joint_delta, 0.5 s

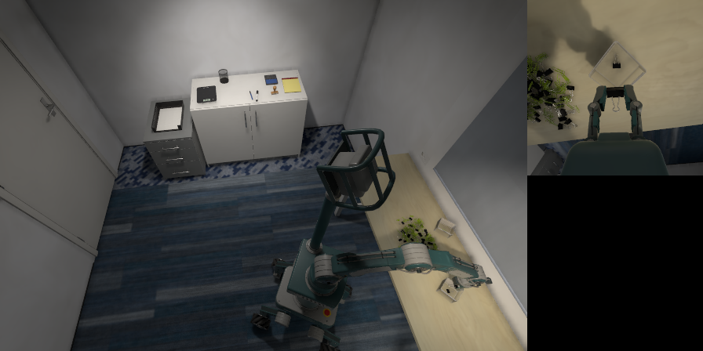R joints -18 49 74 1 46 -2, 646 204 857, 18 7 -98, 33 -94 0, 24. Base. Camera -95 -426 2236, -23 54 -81, 93 36 -2

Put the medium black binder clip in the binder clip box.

R502543449498512499476 B500500500
